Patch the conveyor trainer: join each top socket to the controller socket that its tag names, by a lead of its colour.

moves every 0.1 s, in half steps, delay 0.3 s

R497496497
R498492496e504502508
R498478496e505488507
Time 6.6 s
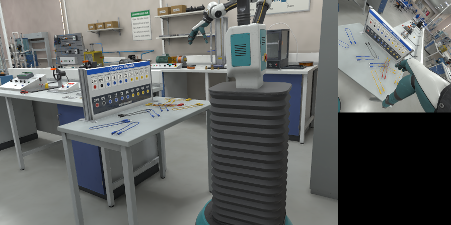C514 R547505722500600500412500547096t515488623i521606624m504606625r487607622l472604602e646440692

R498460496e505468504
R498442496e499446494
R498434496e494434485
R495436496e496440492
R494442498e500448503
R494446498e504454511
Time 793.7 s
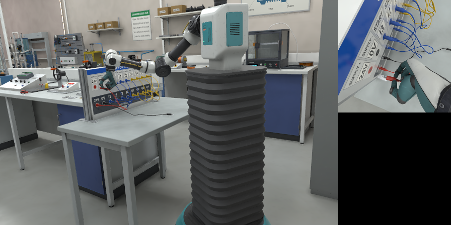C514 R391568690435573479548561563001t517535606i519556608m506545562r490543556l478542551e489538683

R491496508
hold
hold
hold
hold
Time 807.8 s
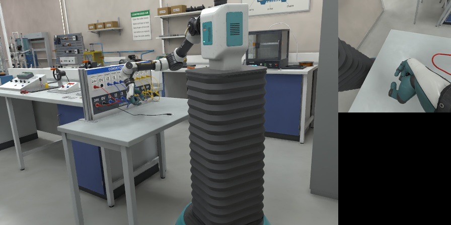C514 R455590674569573502458542420008t517531607i518564608m506543574r490540566l478539559e508532709

R528510491480470509500
R523508493484476507500
R517504495488484506500
R508500496
hold
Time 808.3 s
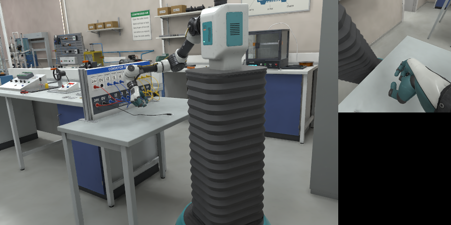C514 R462594672562578507480525405008t517531607i518564608m506543574r490540566l478539559e510534709

hold
hold
hold
R500498497
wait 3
B500499496
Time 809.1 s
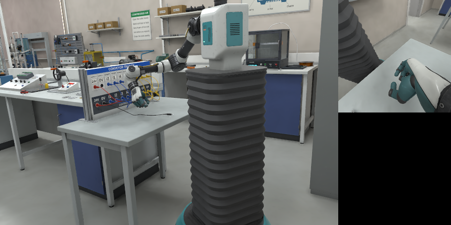C514 R463595672560580507484521404008t517531607i518564608m506543574r490540566l478539559e511534709

B502498484
B505495466
B507493450
B509490438
B509490433
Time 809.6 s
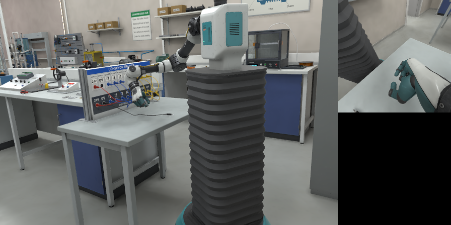C514 R464595675560580506481521404008t517531607i518564608m506543574r490540566l478539559e512534710

B509489431
B508490436
B507492448
B505495463
B503498481
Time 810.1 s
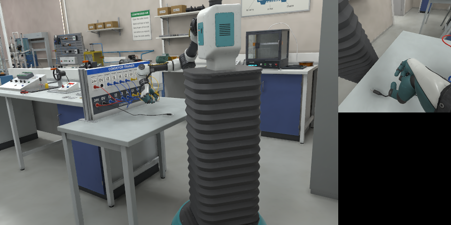C514 R475595699560580492460521411008t517531607i518564608m506543574r490540566l478539559e529534722

hold
hold
hold
hold
R504506498498498506500
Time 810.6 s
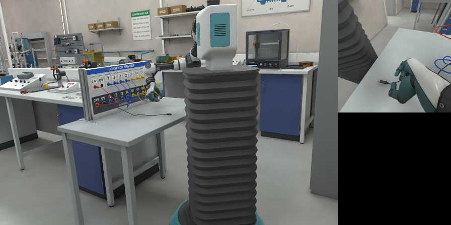C514 R481595708559580486452521415008t517531607i518564608m506543574r490540566l478539559e539534726

R508516493496494512500
R517528488491492518500
R523536485486490520500
R524534486484490520500
R521528486485488519500
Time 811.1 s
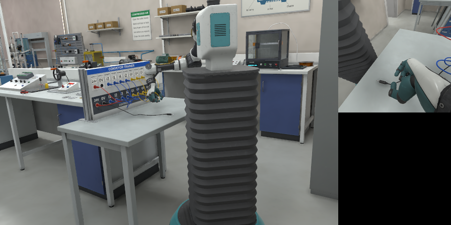C514 R481597707555582486453517413008t517531607i518564608m506543574r490540566l478539559e540534726

R519530489489494514500
R515536491494502508500
R509528495
hold
hold
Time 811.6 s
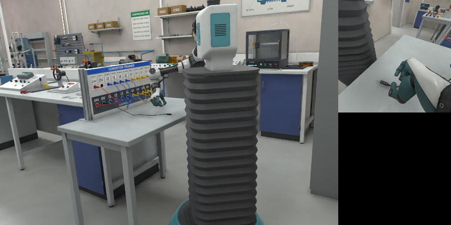C514 R486606704545587480458501409008t517531607i518564608m506543574r490540566l478539559e544535726

hold
R508510496
R517522495
R523534493500502500500
R521538494
R518538494
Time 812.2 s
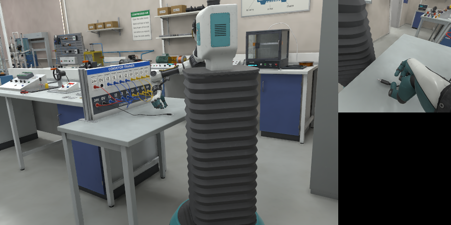C514 R487609704544587479457500410008t517531607i518564608m506543574r490540566l478539559e546537725

R512532494
R508524493
R505516497
R503508497
hold
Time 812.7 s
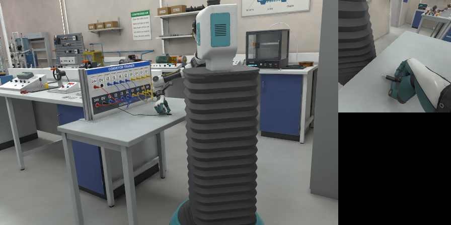C514 R491618703544587478456500410008t517531607i518564608m506543574r490540566l478539559e548541721

hold
Rt500504500i500495500
hold
hold
Ri500496501
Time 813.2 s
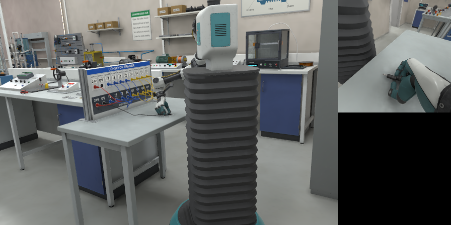C514 R492620703543587478456500410008t518531606i518564608m506543574r490540566l478539559e547542720

Rt499502501i500496501
Ri500496501
R503504500t499500499i500498499
Rt500505497i501494497m500500497r500500498l501500498
Rt501509495i502490494r500500497
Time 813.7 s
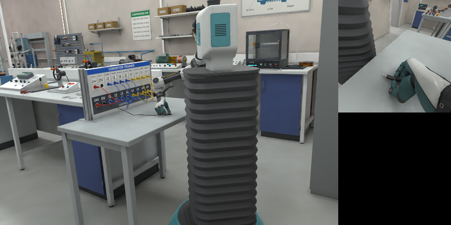C514 R492620702543587478456499410001t518534606i518559608m506543574r490540566l478539559e547542720

Rt501511495i502489495m500500497l501500497
Rt501511495m500500497r500500497
Rm500500497r500500497l501500498
Rm500500497l500500498
Rm500500497r500500497l500500498
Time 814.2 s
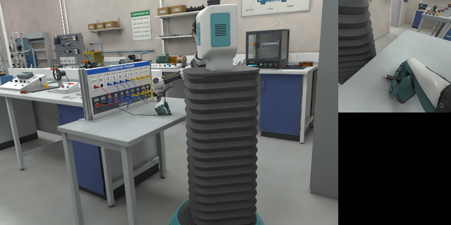C514 R492620702543587478456499410000t518536605i519557606m506543571r490540563l479539557e547542720

hold
Rm500500497r500501497l500501498
hold
Ri502489495m500500497r500501498l500501498
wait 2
R503496500m500502499r500501499l500501499
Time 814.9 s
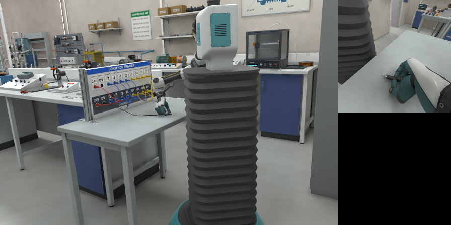C514 R492620702543587478456499410000t518536605i519557607m506544565r490541558l479540553e547542720

R503490500
R500478500
R494464498501500498500t500507497i501493496r499501499
R487446497502504491500t500504498i501496497
R481432498502510481500
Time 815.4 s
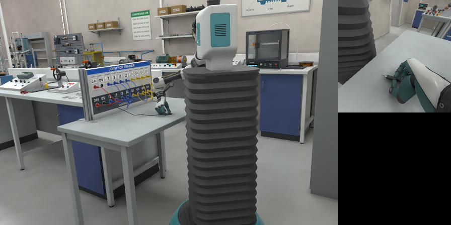C514 R492619703544587478456500410000t518536605i519556608m506545563r490542557l478542551e548542720

R476420498504516473500
R471412497505520468500
R467414496508526468500
R468424495509528469500
R470438496511532470500
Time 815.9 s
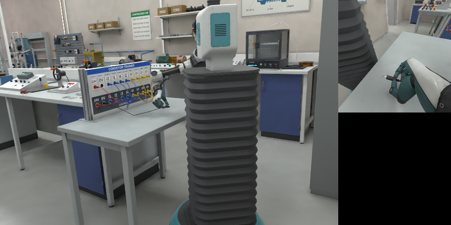C514 R489605703552582477450508414001t518535606i519557607m506545563r490543556l478542551e547536726

R473450496510532472500
R473462496509534473500
R475472496507534475500
R474478497509536476500
R477484497508536478500
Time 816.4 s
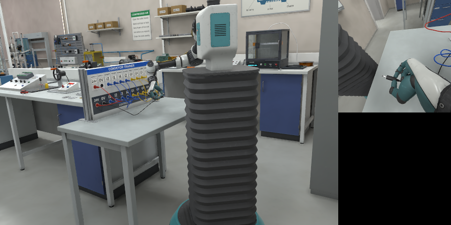C514 R482590702564570468435528429001t518535605i519557607m506545563r490543556l478542551e542529731

R477490497508538478500
R478494498506538479500
R478496498506538479500
R477498497505538478500
R477498497505538478500
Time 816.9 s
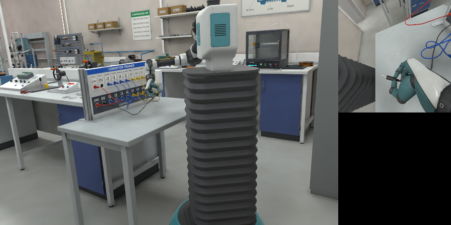C514 R476586701565559453424545453001t518535605i519557607m506545563r490543556l478542551e541527732

R474500497504538480500
R476500498504538480500
R474500497502538481500
R474500497502538481500
R475500496501538480500
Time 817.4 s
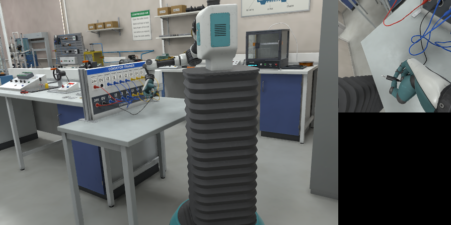C514 R470585700557551436423560479001t518535605i519557607m506545563r490543556l478542551e540528731

R475500496502538478500
R474500497501538480500
R474498497501538480500
R474498497501538480500
R473498496501538480500
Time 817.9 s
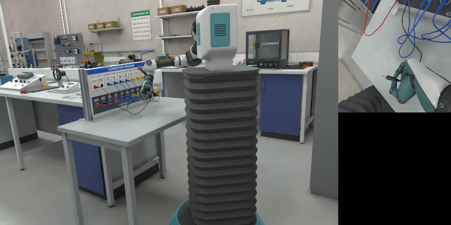C514 R464586699542543421431572503001t518535605i519557607m506545563r490543556l478542551e540529730

R471498495501540480500
R468494492499540482500
R467492494501540483500
R461490494501540483500
R457488493501540486500
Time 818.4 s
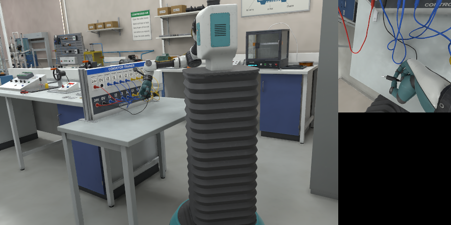C514 R456586698522538410448582522001t518535605i519557607m506545563r490543556l478542551e540531729

R449484493502542488500
R445482492503542493500
R441480494508544496500
R442480492511542499500
R447480483519540502500
